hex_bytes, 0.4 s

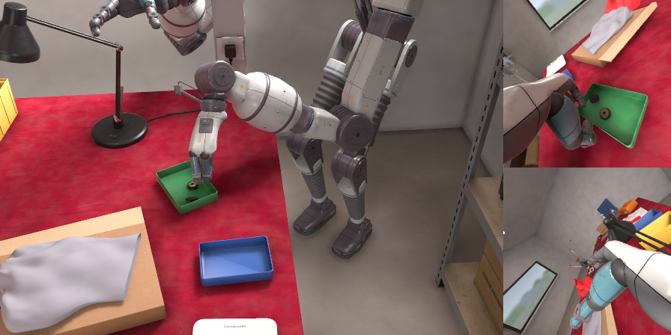R -313 567 1245, -1 10 -99, -100 1 1, 119, tips 21 -14 152, 30 130 154, 6 130 154. L -147 937 1127, 0 100 -2, 11 2 99, 19, tips 24 -31 133, 25 -85 135, 8 -55 93. Camera 984, -2 63 78, 100 3 0

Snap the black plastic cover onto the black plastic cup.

8008027FF8008008000008008008008008008008008008007DB6CB780802805A89D65800800800800800800800800800
